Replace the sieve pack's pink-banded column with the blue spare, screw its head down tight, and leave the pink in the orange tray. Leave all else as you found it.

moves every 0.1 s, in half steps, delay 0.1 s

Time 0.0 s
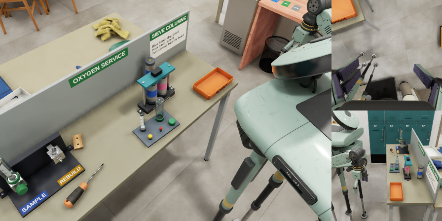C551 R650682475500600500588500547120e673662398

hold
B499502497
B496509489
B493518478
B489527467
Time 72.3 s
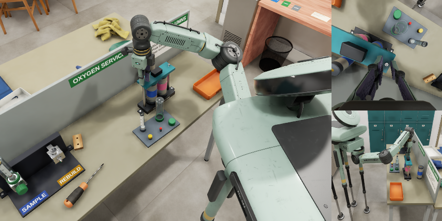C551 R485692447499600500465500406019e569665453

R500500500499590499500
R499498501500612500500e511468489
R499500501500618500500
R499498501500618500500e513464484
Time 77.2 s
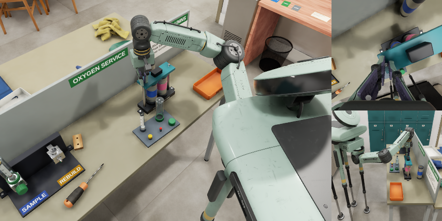C551 R486692447500600500586500550008e570662452

R499498501501390501500e501496499
R499498501501392501500
R499498501500390500500e500500500
R499498501500388500500e500492497
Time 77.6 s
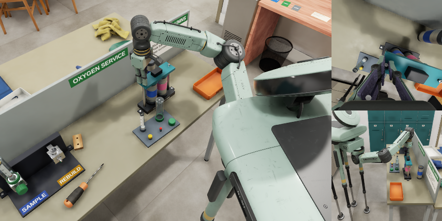C551 R485692447500600500526500597008e570664452

R499496501501390501500e503492497
R500496500501392501500e503492497
R500498500500390500500e497502500
R500498500501390499500e499498499
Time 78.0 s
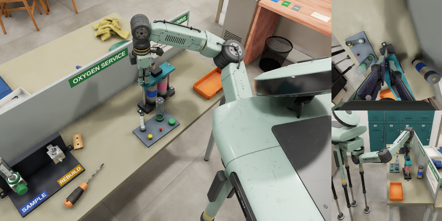C551 R485691448500600500451500587008e570662452

R499500499500396500500e499496499
R499498499500432500500
hold
R500500500
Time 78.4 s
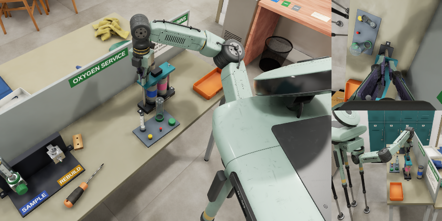C551 R485691447500600500411500545008e570662452

R500500500500500500500
hold
R500500500
hold
R500504500
R500504500500500500516
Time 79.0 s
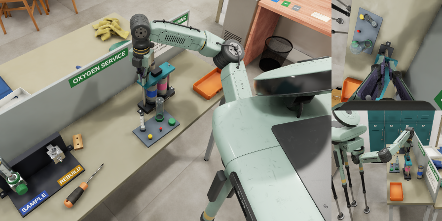C551 R485691447500600500411500545008e570662452

R500504500
hold
hold
hold
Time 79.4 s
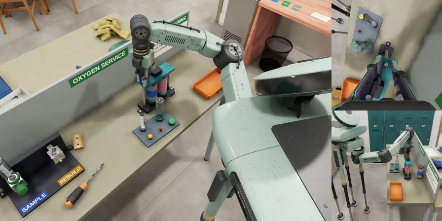C551 R485692447500600500411500545024e570663452

hold
R500496500501500501522
R500472500500502500500
R506450506500508500500
R526454525500520500500e521472490
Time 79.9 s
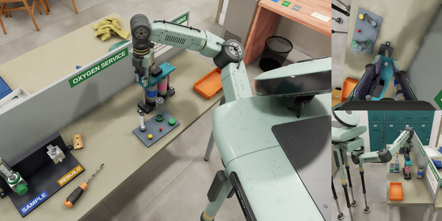C551 R485688448500600500411500546034e569660451

R549476547500532500500e548482497
R563494561500538500500e559494502
R562504560500536500500e558502503
R542518540500524500500
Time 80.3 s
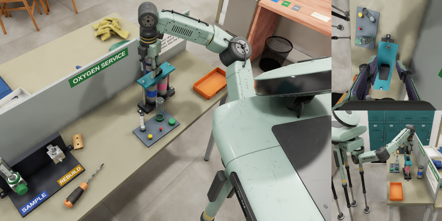C551 R495684457499600500423500564046e580658451

R521528521500512500500
R507534507
R501532501501502499460
R500518500501502499460
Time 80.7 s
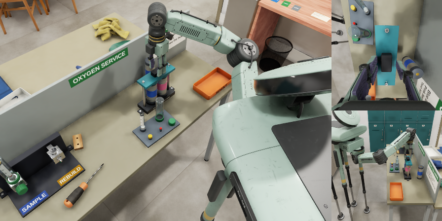C551 R499689461499600500429500570046e583662452

R499508499500500500460
R500500500500500500461
R500500500
R500500500500500500500
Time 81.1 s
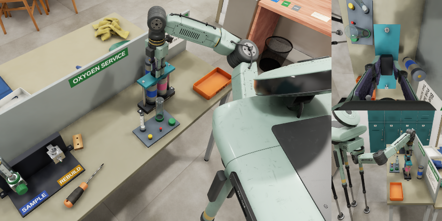C551 R499691461500600500429500571028e584662452

hold
hold
hold
hold
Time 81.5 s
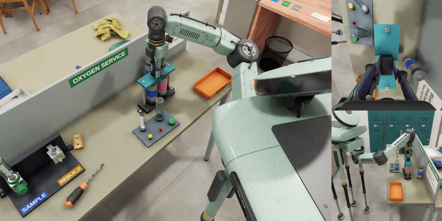C551 R499691461500600500429500571028e584662452

R500490500
R500480500
R500466500
R503458506e496478490
R520466528e508482491
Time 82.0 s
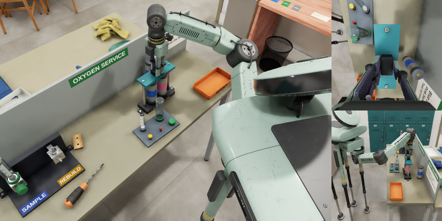C551 R499687461500600500429500571028e582660451

R539476557e521494495
R559488583e533506501
R568496597e534508502
R573500602e533508501
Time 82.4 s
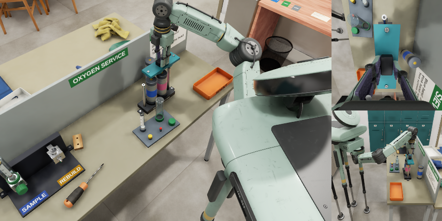C551 R508683474499600500429500571028e588660451

R571500602e525508500
R572500604e517506500
R569502601e508504500
R566512592e506508503
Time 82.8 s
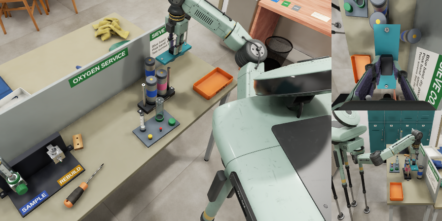C551 R523683494499600499429500571028e592661451

R558528581e506512506
R536562552e520528508
R516594524e534530505
R503618506e541540507
